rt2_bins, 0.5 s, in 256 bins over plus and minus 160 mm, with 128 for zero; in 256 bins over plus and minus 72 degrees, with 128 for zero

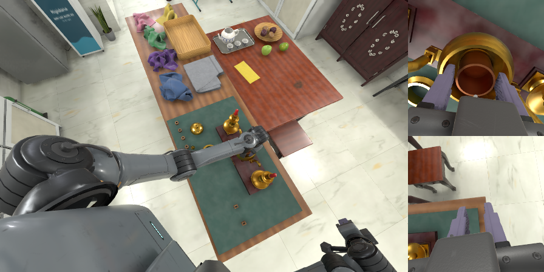R 509 -403 316, 54 -17 -82, -29 -96 0, 26. L 545 53 138, 0 0 -100, -9 -100 0, 64. Base. Camera 199 40 978, 25 26 -93, 72 -70 0

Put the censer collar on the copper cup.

0 128 128 128 128 128 128 184 76 138 151 128 129 121 174 128 128 128
